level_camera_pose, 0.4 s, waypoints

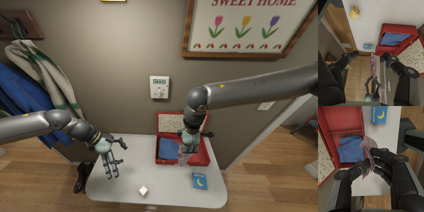R 146 500 277, 7 100 0, -6 0 -100, 0, tips 0 -7 142, 23 7 145, 0 11 146, -23 9 145. L -185 531 260, 57 82 -3, 5 0 100, 49, tips 0 34 145, 23 -103 129, 0 -32 147, -23 -102 129. Base. Camera 823, 0 64 77, 100 0 0
R536625319507600500494500400000t500500500i500500500m500500500r500500500 L454633315557582497505500600049t500500500i500500500m500500500r500500500 B500500500

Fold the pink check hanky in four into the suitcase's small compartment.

R547627324506600500485501401000t500502499i500501500m500497499 L454633315558581497505500600049
